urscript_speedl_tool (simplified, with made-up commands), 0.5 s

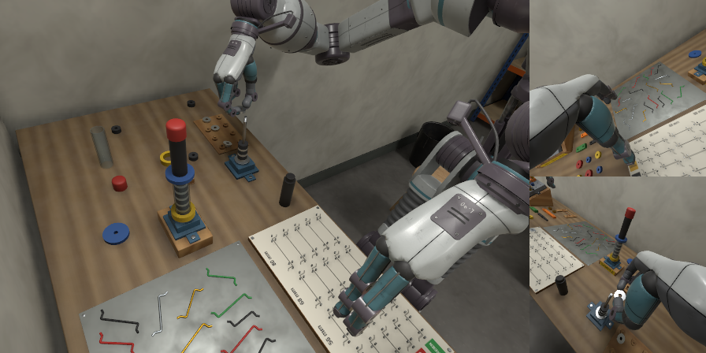R -9 467 704, 19 97 -14, -60 0 -80, 8, tips 24 37 134, 27 75 135, 9 55 79. L 203 389 221, 0 100 0, 84 0 55, 119, tips 21 13 152, 30 -130 154, 6 -130 154. Base. Camera 644, 8 69 72, 99 -11 0

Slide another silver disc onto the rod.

right: speedl(in_tool([0.022, 0.001, 0.008, 0.12, 0.08, 0.03]), a=5)
right: rq_move(255)
right: set_thumb([0.000, 0.000, 0.000])
right: set_index([0.000, 0.000, 0.000])
right: set_middle([0.000, 0.000, 0.000])
left: speedl(in_tool([0.000, 0.000, 0.000, 0.00, 0.00, 0.00]), a=5)
left: rq_move(0)
left: set_thumb([0.000, 0.000, 0.000])
left: set_index([0.000, 0.000, 0.000])
left: set_middle([0.000, 0.000, 0.000])
set_base([0.000, 0.000, 0.000])
